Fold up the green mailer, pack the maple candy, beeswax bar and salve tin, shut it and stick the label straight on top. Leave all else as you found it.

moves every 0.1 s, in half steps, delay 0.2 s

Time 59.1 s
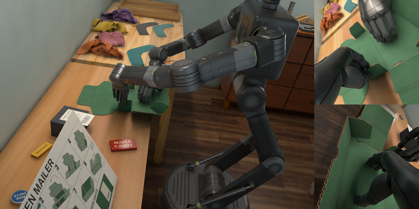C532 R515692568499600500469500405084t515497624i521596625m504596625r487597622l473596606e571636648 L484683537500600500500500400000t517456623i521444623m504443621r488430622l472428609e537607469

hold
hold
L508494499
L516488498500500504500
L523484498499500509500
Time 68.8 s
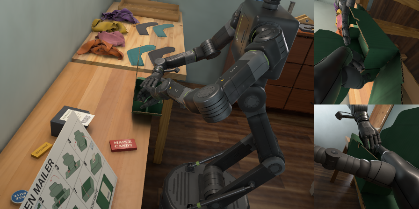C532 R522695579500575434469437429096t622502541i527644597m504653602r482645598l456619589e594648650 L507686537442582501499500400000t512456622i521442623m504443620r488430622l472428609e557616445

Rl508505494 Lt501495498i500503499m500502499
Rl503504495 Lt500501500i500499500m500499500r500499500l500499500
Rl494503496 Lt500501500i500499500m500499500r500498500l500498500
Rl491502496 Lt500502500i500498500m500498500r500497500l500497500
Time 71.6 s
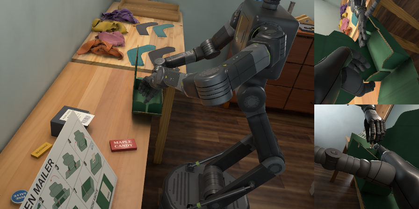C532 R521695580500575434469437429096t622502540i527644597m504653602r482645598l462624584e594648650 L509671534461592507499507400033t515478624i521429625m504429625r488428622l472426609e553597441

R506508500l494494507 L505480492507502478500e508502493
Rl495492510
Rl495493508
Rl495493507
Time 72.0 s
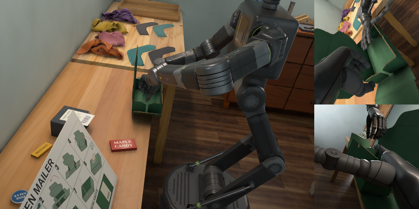C532 R521695580500575434468437429096t622502540i527644597m504653602r482645598l465625583e594648650 L511667531478597513500513401033t515478624i521429625m504429625r488428622l472426609e552591440

Rl494497502
Rl494502497
Rl497504495
Rl502504495 L501498497502500499500t500503500i500497500m500497500r500498500l500498500
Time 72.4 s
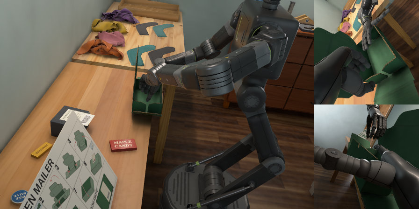C532 R521695579500575434469437429096t622502540i527644597m504653602r482645598l458617591e594648650 L511667531479597513499513401033t515478624i521429625m504429625r488428622l472426609e553591440

Rl507505495 L507496467507498491500t500508500i500492500m500492500r500493500l500493500
R502510499l509505494 L518492427515498482500t500510500i500490500m500490500r500491500l501493500
Rl509505494 L521492402519498478500l501494500
R503508497l506502498 L519492401520498480500l500496500
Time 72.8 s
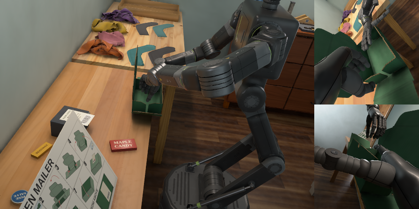C532 R521695580500575434469437429096t622502540i527644597m504653602r482645598l459622585e594648650 L511667530481597515500515401039t514480624i521426625m504426625r488425622l472424609e555592438

Rl500498503 L511496408519496482500
Rl494495507 L506500414519494487500
Rl495492509 L500512419519492493500l500499500e543502478
Rl495492509 L495524419516488498500
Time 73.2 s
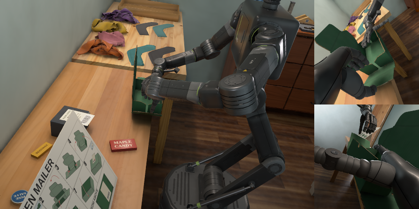C532 R521695579500575434469437429096t622502540i527644597m504653602r482645598l467627580e594648650 L516665511494596528505528404054t514488624i521419625m504419625r488419622l473417609e570596428

Rl495493507 L489540436515488499500
Rl494496503 L483554461513492500500e507544508
Rl494502496 L484562487511498500500e492554518
Rl497503496 L489558498509502501500e489554521
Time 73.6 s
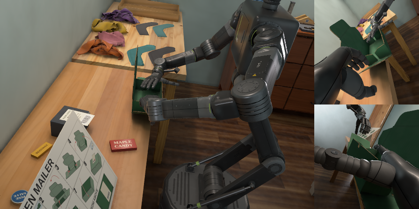C532 R521695579499575434469437429096t622502540i527644597m504653602r482645598l462619589e594649650 L515668496495592538512538408054t514488624i521419625m504419625r488419622l472416609e577598424

Rl502505495 L493538503e493538515
Rl505507492 L497516503
Rl509507491
Rl508506492
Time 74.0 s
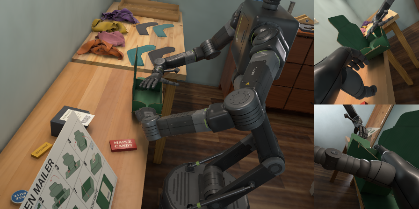C532 R521695579499575434469437429096t622502540i527644597m504653602r482645598l456621587e594649650 L513680493494589545513545412054t514488624i521419625m504419625r488419622l472416609e576608428

Rl506502498
Rl500498504
Rl493497505
Rl494495507 L499498503
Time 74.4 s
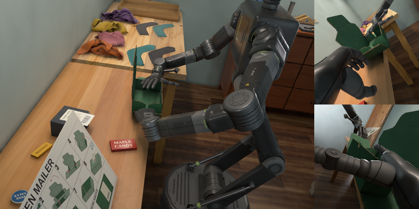C532 R521695579500575434469437429096t622501540i527644597m504653602r482645598l466629577e594649650 L513681493494589545513545412054t514488624i521419625m504419625r488419622l472416609e576608428

Rl495491510
Rl495492508
Rl494496504 L499498503
Rl495500499
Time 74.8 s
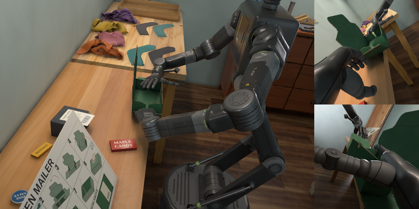C532 R521695579499575434469437429096t622501540i527644597m504653602r482645598l461623585e594649650 L513681493494589545513545412054t514488624i521419625m504419625r488419622l472416609e576608428

Rl499503496
Rl504504496
Rl508505495 L498498507503502501500
Rl509505494 L496494518504502500500
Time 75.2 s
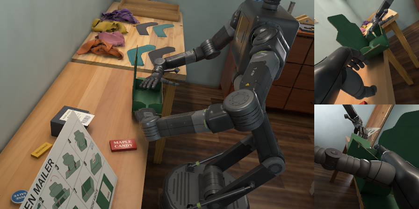C532 R521695579499575434469437429096t622501540i527644597m504653602r482645598l456620588e594649650 L512681493494589545513545412054t514488624i521419625m504419625r488419622l472416609e576608428

Rl508504494 L495488527507504502500e499520509
Rl504501498 L495480532509506501500e500526511
Rl498497504 L496476534511508500500e498524511
Rl494494508 L495472538511510500500e492522514
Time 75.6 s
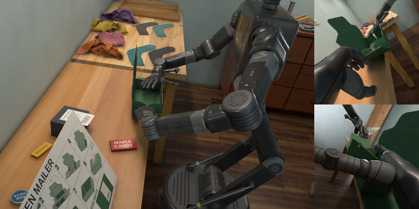C532 R521695579500575434469437429096t622501540i527644597m504653602r482645598l466627580e594648650 L512679496494588547511548413054t514488624i521419625m504419625r488419622l472416609e575610429

Rl494496506 L495470543511512500500e489524517
Rl494496505 L493474545509512501500e488526519
Rl494495505 L492480548504510500500m500499501e485526523
Rl494496504 L494486551502510499500m500499501e481520522
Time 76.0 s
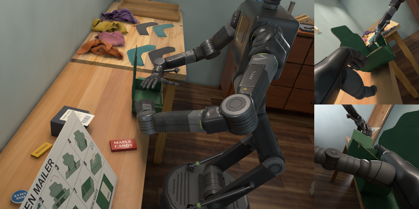C532 R521695579500575434469437429096t622501540i527644597m504653602r482645598l462623585e594648650 L511674503497584554505555416054t514488624i521419625m504419625r488419622l472416609e574615432

Rl495501498 L495490555502508499500
Rl499503496 L496490557504508499500
Rl504504496 L495488555506506500500
Rl509505495 L498492552508502499500
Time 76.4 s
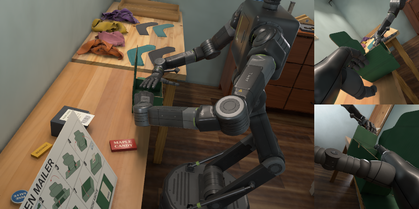C532 R521695579499575434469437429096t622501540i527644597m504653602r482645598l456620588e594649650 L510671513501582557499557418054t514488624i521419625m504418626r488419622l472416609e571619436

Rl509505494 L498498552508500499500
Rl508504494 L501502553508500499500e495532527
Rl502504495 L501506553506500500500
Rl495503496 L500512551504500500500m501500499
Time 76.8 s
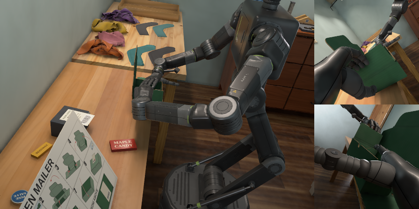C532 R521695579499575434469437429096t622501540i527644597m504653602r482645598l464626582e594649650 L510669523502579561498561421054t514488624i521419625m504418626r488419622l472416609e568622440

Rl491502496 L499518548
Rl492499500 L500528545
Rl492498501 L501532538m500499500
Rl492498501 L502522523
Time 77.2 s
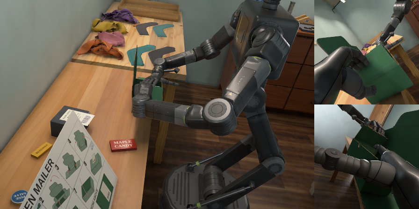C532 R521695579500575434469437429096t622501540i527644597m504653602r482645598l462629578e594648650 L510671533503577564497564423053t514488624i521420625m505419625r488419622l472416609e566628446

Rl493500498 L501508508m499498501
Rl498502496
Rl505503496 Lm499497501
Rl509503497 Lm500498501
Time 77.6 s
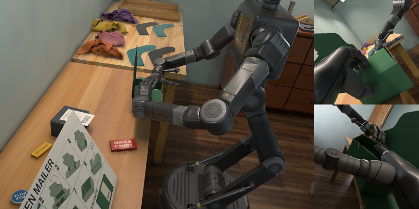C532 R521695579499575434469437429096t622501540i527644597m504653602r482645598l454626581e594648650 L510675538503577564497564423054t514488624i521419625m505420624r488419622l472416609e566631450

Rl509503497 Lt501498500i500502500m500500501r500502500l500502500
Rl509503496 L501506508483504500500t501494500i500505500m500504500r500505500l500505500
Rl505502497 L502514516465508503500m500505500
Rl500499502 L503522518450506504500i500505500r500505500l500505500e453450500
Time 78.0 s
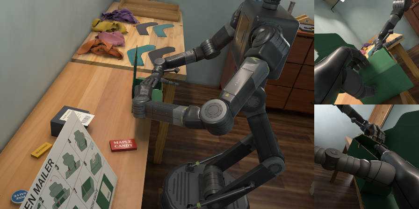C532 R521695579499575434469437429096t622501540i527644597m504653602r482645598l461628578e594648650 L510675538502577564497564423054t515488624i521419625m504418625r488419622l473416609e566631450

Rl493495508 L501530515446502503500t500496500i500504500m500505500r500505500l500505500e450446504
Rl494492511 L502534510446500503500t500501500i500505500m501500500r500505500l500505500e449448513
Rl495491511 L502536510446500503500t500494500i500503500m500501500
Rl496491510 L500536506448500504500r500501500
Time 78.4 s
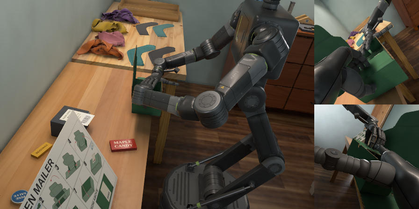C532 R521695579500575434469437429096t622501540i527644597m504653602r482645598l464629578e594648650 L510680540503592539494539408044t515482624i521425625m504423625r488425622l472423609e558623450

Rl495493507 L499536503455500504500t500493500i500503500m500502500r500502500l500502500
Rl496498501 L499528498467500504500i500504500m500503500r500503500l500503500
Rl498503496 L499518496477500502500t500496499i500506499m500503500l500503500
Rl503504496 L500510494485500501500t500495499i500506499m500504500r500503500l500503500
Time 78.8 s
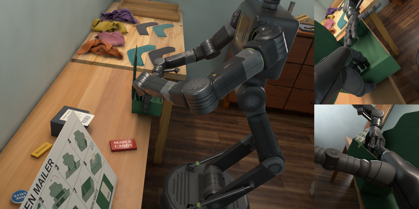C532 R521695579499575434469437429096t622501540i527644597m504653602r482645598l458619590e594648650 L510688540501600505493505400038t516478624i521426625m504424625r488428622l472426609e548615455

Rl508505495 L500506494492500501500t500494499r500503500l500503500
Rl510505495 L500502494m500503500
Rl509505494 L499500492498502501500t500494499i500505500m500503500r500502500l500502500
Rl504504495 L498500490498506501500t500494498i499507499r500502499l500502500
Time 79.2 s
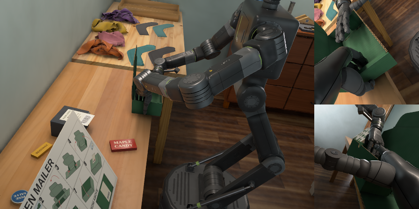C532 R521695579499575434469437429096t622501540i527644597m504653602r482645598l460620588e594648650 L510690539500600494493494400029t516473623i521430625m504428625r488432622l472430609e546614458

Rl496503496 L498502490500510500500t500493498i499509498m500503499r500503499l500502500
Rl491502496 L498502490500508500500t500492498i499511498m500504499l500502500
Rl491502496 Li500511498m500504499
Rl491502496 Lt500491498
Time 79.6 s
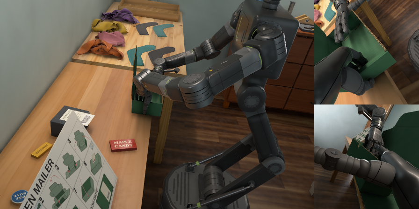C532 R521695580499575434469437429096t622501540i527644597m504653602r482645598l467624584e594648650 L510690538499600493490493401025t516470623i521430625m504430625r488433621l472433609e546614458

Rl491501496 Lt500490498i500512497m500504499r500502500
Rl493501496 Lt500489497i500513497
Rl497502496 Lt500488497
Rl504504495 Lt500487496i500514497m501504499r500503499
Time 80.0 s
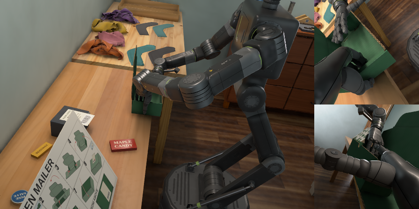C532 R521695580499575434469437429096t622501540i527644597m504653602r482645598l456626581e594648650 L510690538499600494488493401024t516470623i521430625m504431625r487434621l472434609e546614458

Rl509505495 Lt500486496
Rl509504496 Lt500485495i500515496m500505498
Rl510502498 Lt500484495i499515496
Rl507498503
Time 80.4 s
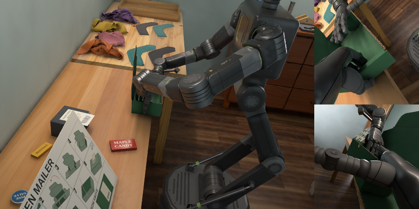C532 R521695580499575434469437429096t622501540i527644597m504653602r482645598l458628578e594648650 L510690538499600494488493401023t516469623i521431625m504432625r487435621l472434609e546614458

Rl502496507 Lt501481493i499517495m500506498r501502500l500503500
Rl494492511
Rl495491510 Lt501480493i500518495m501506499r500502500
Rl495492509 Lt502480493r500502499
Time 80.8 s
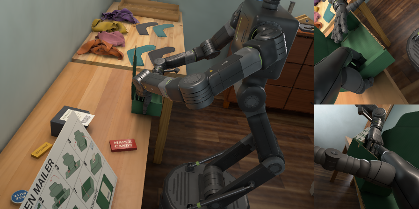C532 R521695579499575434469437429096t622501540i527644597m504653602r482645598l467628579e594648650 L510690537499600493488493401018t515467623i520433625m504434624r487437621l472434609e546614458

Rl494496504 Lt502479492i499516495m500504500r500502499l500501500
Rl494498501 L501500504500502500500t502478491i499516495m500504500r500502499l500502500
Rl494502496 Lt502479491i499514495m500505499r500501500l500503500
Rl498503496 L500498506t502478490i500516494r500501500l500503500
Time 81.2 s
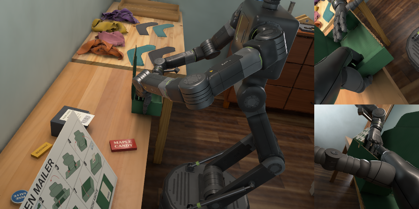C532 R521695579499575434469437429096t622501540i527644597m504653602r482645598l460619589e594648650 L510691536499600493488493401006t516461622i521441624m505440623r488439620l472437609e546614457

Rl502504495 Lt503476489i500517493m500505498r500501500l501503500
Rl507506493 Lt503475488i499518493l501503500
Rl509505494 Lt503474488m500505498r500501500
Rl509504495
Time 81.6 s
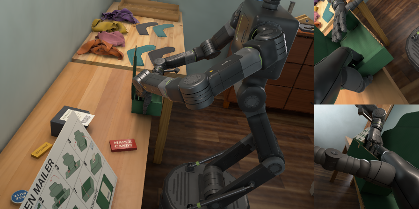C532 R521695579499575434469437429096t622501540i527644597m504653602r482645598l456622585e594648650 L510691536499600493488493401004t516461622i522442624m504442623r488440620l472440609e546614458

Rl506500501 Lr500501500
Rl500498504 Lt503476489
Rl493497505 L500500504502498499500t501488495i501508497m500502499
Rl494495507 L500500504506496500500t500501500i501500500m500499500r500499500
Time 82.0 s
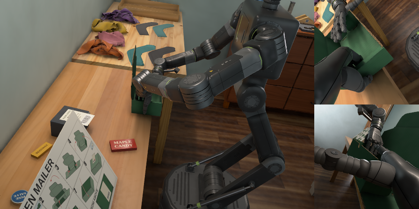C532 R521695579500575434469437429096t622501540i527644597m504653602r482645598l467627579e594648650 L510690536499600493488493401004t515461622i519442624m504443623r488441620l473442609e546614458

Rl495493508 L499502503i500499500r500500501
Rl494496504 L499502503504498500500t500499500i499500500r500501500
Rl492501497 L501500502512500498500r500501500
Rl494502496 L500496500525498497500m500501500
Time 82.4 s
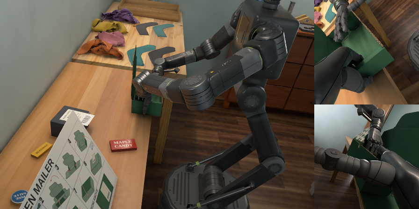C532 R521695579499575434469437429096t622501540i527644597m504653602r482645598l461622587e594648650 L510691537499600495489495401007t515464623i520441625m504442623r488441620l473442609e547614457

Rl499503496 L499494498533498496500t501500501i502499501m500497502r500500501l500498500
Rl505504496 L499492498535498497500t501496499i502500500m500498501r500501501l500499500
Rl509505495 L499492498539498496500m500498501e532532484
Rl509505494 L499494496543498495500t500501500i501499500m500499501r500496500l500495500
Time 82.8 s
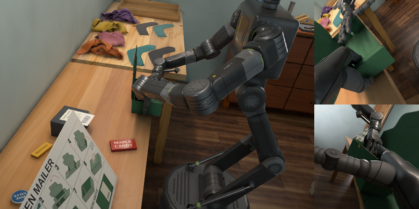C532 R521695579499575434469437429096t622501540i527644597m504653602r482645598l455621587e594648650 L510690537501600509490509401009t515466624i519441625m504442624r488442621l473442609e551618454

Rl508504494 L499494498543500495500
Rl503504494 L499494498541500495500
Rl496503495 L500500500531500497500t500499500
Rl491502496 L500506500517500500500
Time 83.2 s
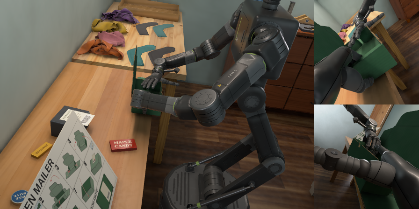C532 R521695579499575434469437429096t622501540i527644597m504653602r482645598l466626582e594648650 L510689537504593536492537407014t515469624i521440625m504439625r488440621l473438609e558625452

Rl491501496 L500510500t500496500
Rl491501497 L500514500t500495499
Rl491500498 L502518499t500494499
L502522499l500501500
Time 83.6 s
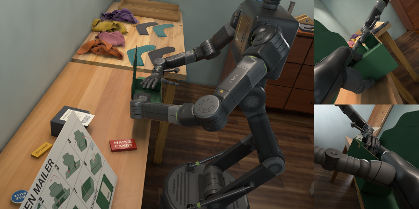C532 R521695579500575434468437429096t622501540i527644597m504653602r482645598l460628578e594648650 L510689537504587550492550414017t515471625i521438625m504439625r488438621l473436609e561630453

Rl500499502 L502524499494500500500t500494499i500503500
Rl509497507 L502524499485500499500t500493499i499505500
Rl512495510 L502524499483500500500l500502500
Rl513494509 Lt500494499i499508499
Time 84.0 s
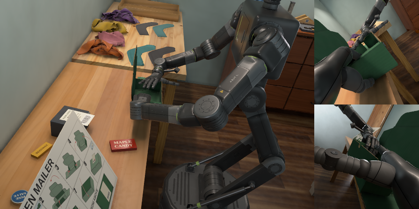C532 R521695579500575434468437429096t622501540i527644597m504653602r482645598l452628577e594648650 L510690537504587549492549413018t515470625i521435626m504439625r488438621l473436609e561631454

Rl510496505 Li500508498
Rl504500500 Lt500495499i500508498
Rl496502498
Rl492502496 Lt499497499i500504499m500504500r500502500
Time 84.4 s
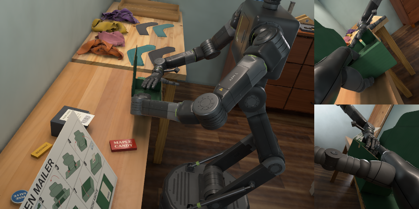C532 R521695580500575434468437429096t622501540i527644597m504653602r482645598l467622587e594648650 L509690537503591542492542410015t515468625i521437626m504439625r488438621l473437609e559629453

Rl492502496 Lt499499500i500502500m500505500r500504500
Rl491502496 Lt499500500m500506500
Rl492501496 Lm500506500r500504500
Rl492501496 Lm500506500r500504500
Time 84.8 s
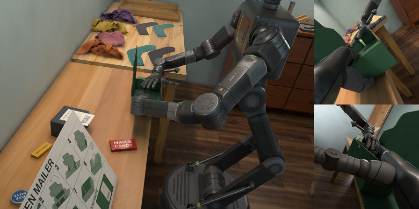C532 R521695579500575434469437429096t622501540i527644597m504653602r482645598l462623585e594648650 L509691537503591542492542409013t516468624i521438626m504442626r488440621l473437609e559629453

Rl497502496 Lt500493498i500507498m500502499r500506500
Rl504500501 Lt502480493i499514495m500504496l500501500
Rl512498505 Lt503469486i499520492m501507495l500502500
Rl513494509 Lt504466484i499519492m501508495r500504498
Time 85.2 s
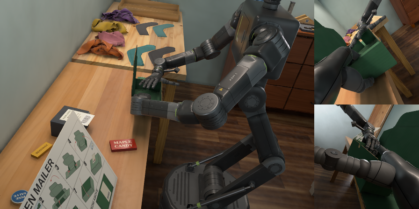C532 R521695579500575434468437429096t622501540i527644597m504653602r482645598l453625581e594648650 L509691537503591542492542410011t515468624i521437626m504447626r488445621l473437609e559629453

Rl513493508 Li500516494r500505498
Rl507493507 Ll500503499
Rl499497503 L504520499497500499500t503468485i499513495
Rl493502498 L504522499491500499500
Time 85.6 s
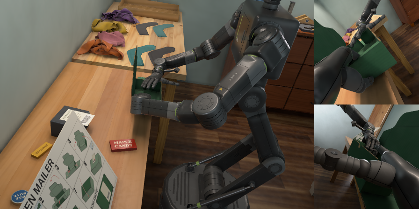C532 R521695580500575434468437429096t622501540i527644597m504653602r482645598l467621588e594648650 L509691537503591540492541409005t516466624i521444623m505447625r487447622l472438609e559628453

Rl491508491 L504522499485500499500e488488502
Rl491507491 L504522500483500500500
Rl490506490
Rl490503493 L504520500496500500500
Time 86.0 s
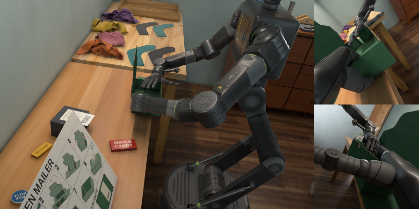C532 R521695579500575434468437429096t622501540i527644597m504653602r482645598l463621588e594648650 L509691537502594534492534406004t516464623i520444623m505446625r487446622l472440609e557626453

Rl495501498
Rl503498505
Rl511497507
Rl513494509
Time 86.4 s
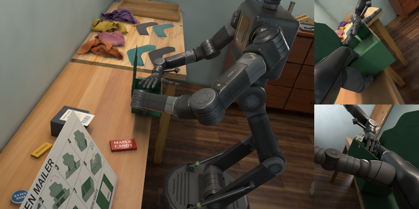C532 R521695579500575434468437429096t622501540i527644597m504653602r482645598l452627578e594648650 L509692536502596529491529405003t516463622i520444624m505445625r487446622l472440608e556624453

Rl513495507
Rl508497504
Rl501499501 Lt503473488i500514495m500509496
Rl492503496 L504518500503500497500t501486495i500507498m500504498r501503499
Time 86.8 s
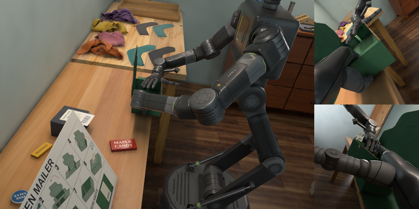C532 R521695579500575434468437429096t622501540i527644597m504653602r482645598l466622587e594648650 L509692536502596529491530405003t516463622i520444624m505445625r487446622l472440608e556624453

Rl492503496 L504518499511500496500t500501500i499500500m501500500r500499500
Rl492503496 L504518499512500498500i500499500m500499500l500499500
Rl492502496 Lt500501500i500498500m500498500r500498500l500498500
Rl492501496 Lt500502501i500499500m500498500r500498500l500497500
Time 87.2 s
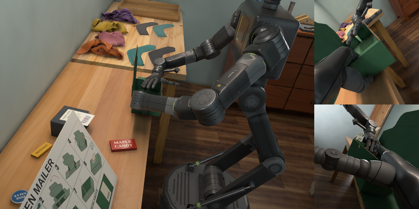C532 R521695579500575434469437429096t622501540i527644597m504653602r482645598l463622587e594648650 L509692537503595532491533406005t516464622i520443624m505445625r487445622l472440608e557625453

Lt500503501i500498500m500497500r500496500l500496500
Rl499503496 L504514500503500497500t500505501i500498499m500496500l500496500
Rl505504495 L504506500506500498500m500497500l500497500
Rl509505495 L504498500507500497500t500506501m500499500
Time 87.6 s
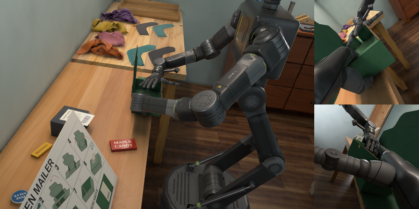C532 R521695579500575434469437429096t622501540i527644597m504653602r482645598l454622585e594648650 L509692536502594534491534407009t516464622i520439625m505442625r487442622l472437609e557626453

Rl509505494 L503492501t501506502
Rl508504494 L503488501506500498500t501505501l500501500
Rl503503494 L501484502506500500500t500505502i501495502m499496500r501494499l500499501
Rl497500500 L500486500t499498500i501497501m499497499
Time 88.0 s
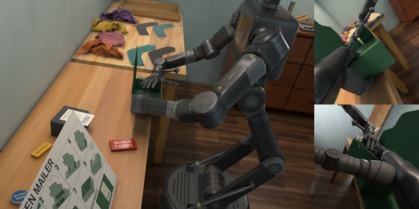C532 R521695579500575434469437429096t622501540i527644597m504653602r482645598l463627580e594648650 L510691537504593538492538408015t516469622i520437624m505439625r487440622l472434609e558627453

Rl494493509 Lt499500501i501498501m499496500
Rl494492511 Lm500499500
Rl495491511 Lt500496499i500502500m500501500
Rl496490510 Lt501491498i500504499m500503499
